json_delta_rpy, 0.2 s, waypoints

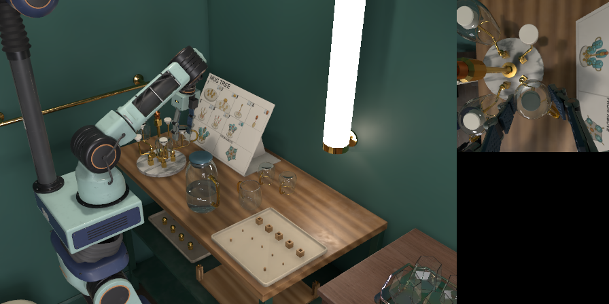R 509 348 947, -8 14 -99, 97 24 -5, 65. Base. Camera -392 -1197 1894, 51 70 -51, 80 -59 -2

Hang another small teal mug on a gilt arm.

{"arm": {"position": {"x": -0.2, "y": 0.6, "z": -1.7}, "grip": 0.42}}
